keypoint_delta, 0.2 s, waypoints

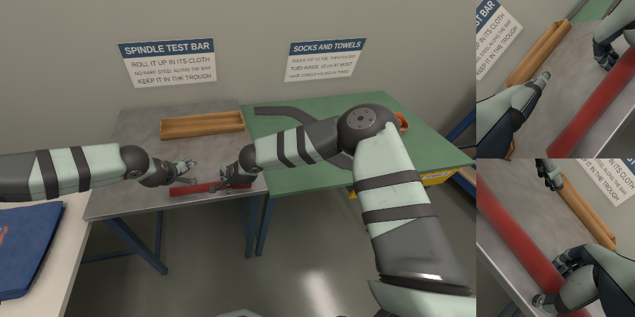R -42 589 413, -10 99 -4, -30 1 95, 45, tips 13 11 104, 18 68 105, 3 69 106, -10 69 102. L -172 549 393, 10 99 0, 3 -1 -100, 25, tips 47 -87 63, 22 -121 81, 4 -128 86, -15 -122 82. Base. Camera 1463, 0 74 67, 100 0 0

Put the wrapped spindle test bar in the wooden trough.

R500501500502499496499499505t500500500i500500500m500500499r500500500 L500500500501499495500499504t506505503i500503504m500501501r500500500
